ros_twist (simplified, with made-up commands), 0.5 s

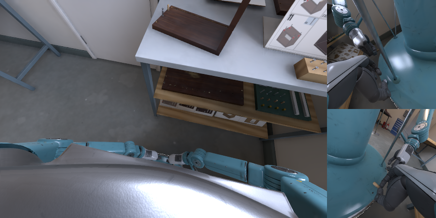R 204 -63 299, -19 0 -98, -4 100 0, 0, tips 18 36 106, 19 53 108, 7 45 65. L 196 71 288, -18 -5 -98, -22 98 0, 13, tips 18 -27 107, 18 -66 107, 7 -43 74. Base. Head 12 69. Camera 253 11 1071, 35 7 -93, 21 -98 0

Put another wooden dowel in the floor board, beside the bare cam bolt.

right_twist: {linear: {x: 0.000, y: 0.000, z: 0.000}, angular: {x: 0.00, y: 0.00, z: 0.00}}
right_gripper: {position: 0.000}
right_thumb: {thumb_x: 0.000, thumb_y: 0.000, thumb_z: 0.000}
right_index: {index_x: 0.000, index_y: 0.000, index_z: 0.000}
right_middle: {middle_x: 0.000, middle_y: 0.000, middle_z: 0.000}
left_twist: {linear: {x: -0.001, y: 0.000, z: -0.032}, angular: {x: 0.00, y: 0.00, z: 0.00}}
left_gripper: {position: 0.013}
left_thumb: {thumb_x: 0.000, thumb_y: 0.000, thumb_z: 0.000}
left_index: {index_x: 0.000, index_y: 0.000, index_z: 0.000}
left_middle: {middle_x: 0.000, middle_y: 0.000, middle_z: 0.000}
cmd_vel: {linear: {x: 0.000, y: 0.000}, angular: {z: 0.000}}
head: {pan: 0.00, tilt: 0.00}
